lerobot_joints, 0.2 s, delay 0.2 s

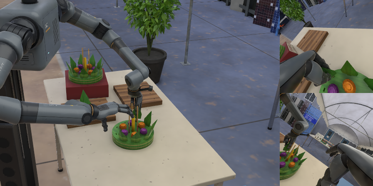R joints -15 72 -23 122 -136 3 -164, 418 -159 272, 37 35 -86, 76 42 50, 96, tips 17 -13 122, 29 106 123, 6 107 125, -18 107 121. L joints 43 46 -71 79 -133 78 -45, 488 208 97, -1 -27 -96, -8 -96 27, 3, tips 17 -35 123, 24 -54 126, 6 -55 124, -14 -43 56. Torso joints 867. Base. Camera 547 -1357 1038, -3 88 -47, 100 5 3
{"right_j1.pos": -15.4, "right_j2.pos": 72.0, "right_j3.pos": -22.7, "right_j4.pos": 122.2, "right_j5.pos": -135.9, "right_j6.pos": 2.7, "right_j7.pos": -164.1, "right_grip.pos": 100, "right_thumb_x.pos": 16.9, "right_thumb_y.pos": -12.8, "right_thumb_z.pos": 121.9, "right_index_x.pos": 29.1, "right_index_y.pos": 106.0, "right_index_z.pos": 123.5, "right_middle_x.pos": 5.6, "right_middle_y.pos": 107.1, "right_middle_z.pos": 124.6, "right_ring_x.pos": -18.0, "right_ring_y.pos": 106.9, "right_ring_z.pos": 121.1, "left_j1.pos": 43.1, "left_j2.pos": 45.9, "left_j3.pos": -71.1, "left_j4.pos": 78.6, "left_j5.pos": -132.9, "left_j6.pos": 77.9, "left_j7.pos": -45.4, "left_grip.pos": 3, "left_thumb_x.pos": 16.7, "left_thumb_y.pos": -34.8, "left_thumb_z.pos": 123.5, "left_index_x.pos": 24.1, "left_index_y.pos": -53.9, "left_index_z.pos": 125.6, "left_middle_x.pos": 5.6, "left_middle_y.pos": -54.8, "left_middle_z.pos": 124.1, "left_ring_x.pos": -13.6, "left_ring_y.pos": -43.1, "left_ring_z.pos": 56.5, "t1.pos": 867.1, "forward.pos": 0.0, "left.pos": 0.0, "turn_left.pos": 0.0}

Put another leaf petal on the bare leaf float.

{"right_j1.pos": -15.4, "right_j2.pos": 72.1, "right_j3.pos": -22.8, "right_j4.pos": 122.2, "right_j5.pos": -135.9, "right_j6.pos": 2.6, "right_j7.pos": -164.0, "right_grip.pos": 100, "right_thumb_x.pos": 16.8, "right_thumb_y.pos": -12.7, "right_thumb_z.pos": 121.9, "right_index_x.pos": 29.1, "right_index_y.pos": 105.9, "right_index_z.pos": 123.5, "right_middle_x.pos": 5.6, "right_middle_y.pos": 107.0, "right_middle_z.pos": 124.6, "right_ring_x.pos": -18.0, "right_ring_y.pos": 106.8, "right_ring_z.pos": 121.1, "left_j1.pos": 42.7, "left_j2.pos": 44.7, "left_j3.pos": -71.5, "left_j4.pos": 76.6, "left_j5.pos": -133.4, "left_j6.pos": 76.7, "left_j7.pos": -45.6, "left_grip.pos": 0, "left_thumb_x.pos": 20.3, "left_thumb_y.pos": -55.3, "left_thumb_z.pos": 116.0, "left_index_x.pos": 23.1, "left_index_y.pos": -40.9, "left_index_z.pos": 120.5, "left_middle_x.pos": 5.6, "left_middle_y.pos": -46.0, "left_middle_z.pos": 119.4, "left_ring_x.pos": -13.5, "left_ring_y.pos": -43.2, "left_ring_z.pos": 56.5, "t1.pos": 867.2, "forward.pos": 0.0, "left.pos": 0.1, "turn_left.pos": 0.0}
